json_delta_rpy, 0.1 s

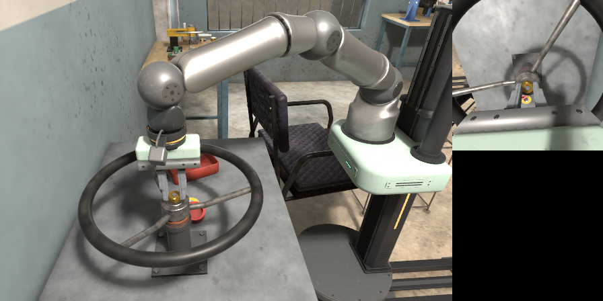R 632 367 183, 0 0 -100, 100 2 0, 22. Base. Camera 566 852 589, -6 -84 -54, -100 8 0

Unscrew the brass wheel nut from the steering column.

{"arm": {"position": {"x": 0.2, "y": 0.0, "z": 0.3}, "rotation": {"roll": 0.0, "pitch": 0.0, "yaw": 11.4}, "grip": 0.00}}
